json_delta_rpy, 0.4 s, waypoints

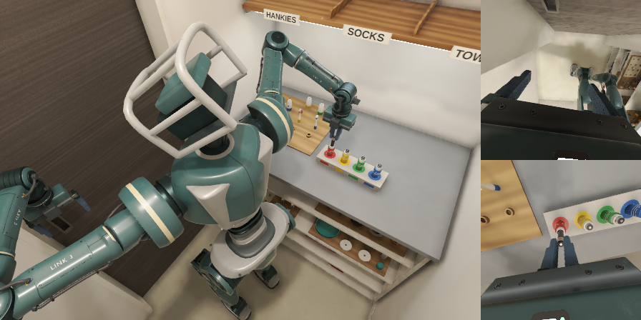R -40 -524 149, -1 0 -100, -99 -11 1, 12. L 311 402 251, 0 0 -100, 0 -100 0, 110. Base. Camera -375 241 943, 51 -40 -76, -69 -72 -9

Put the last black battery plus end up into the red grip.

{"right": {"position": {"x": 0.1, "y": -1.0, "z": -10.5}, "grip": 0.07}, "left": {"position": {"x": -0.1, "y": -0.3, "z": 0.1}}, "base": {"forward": -0.2, "left": 0.1, "turn_left": 0.0}}
